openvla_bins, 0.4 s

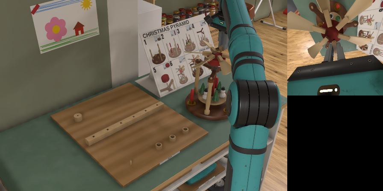R 319 -201 1350, 4 80 60, -65 -43 63, 12. Camera 848, 0 -84 -55

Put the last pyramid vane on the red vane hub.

129 134 131 128 128 128 0
